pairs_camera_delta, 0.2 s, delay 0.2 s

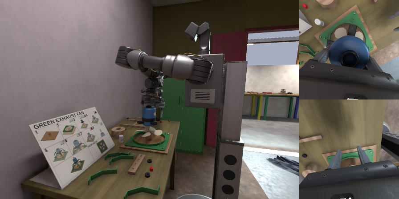R 73 143 1249, -1 99 14, 97 4 -23, 48. L -7 86 1035, -10 95 31, 87 -7 49, 96. Base. Camera 459, 0 -99 -14

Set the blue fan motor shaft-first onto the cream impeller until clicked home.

R: position x=+1 y=+0 z=+0 | L: position x=+1 y=+8 z=+0 rotation rx=-0.1 ry=+0.1 rz=+0.0 grip=-10 | base forward=+0 left=+0 turn_left=+0.0
